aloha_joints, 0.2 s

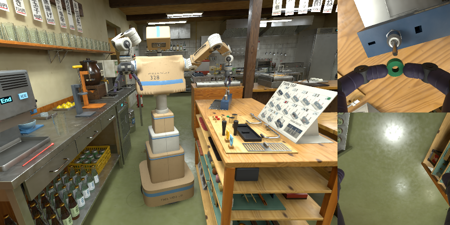R joints 129 7 -143 51 -83 57 29, 489 -283 1140, 0 0 -100, 0 100 0, 126, tips 0 -74 146, 0 74 147. L joints 125 13 86 123 67 24 76, 169 558 1039, 0 1 -100, -61 79 1, 17, tips 0 19 130, 0 -14 130. Torso joints 528. Base. Camera 1482 -296 1296, -93 23 -30, 25 97 -4
[2.180, 0.226, 1.507, 2.139, 1.167, 0.422, 1.323, 0.13, 0.000, 0.019, 0.130, 0.000, -0.014, 0.130, 2.251, 0.116, -2.489, 0.888, -1.448, 1.001, 0.509, 1.00, 0.000, -0.074, 0.146, 0.000, 0.074, 0.147, 0.528, 0.000, 0.000, 0.000]

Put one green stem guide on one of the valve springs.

[2.180, 0.225, 1.506, 2.140, 1.168, 0.422, 1.322, 0.02, 0.000, 0.015, 0.128, 0.000, -0.010, 0.129, 2.250, 0.115, -2.490, 0.888, -1.447, 1.002, 0.509, 1.00, 0.000, -0.074, 0.146, 0.000, 0.074, 0.147, 0.528, 0.000, 0.000, 0.000]
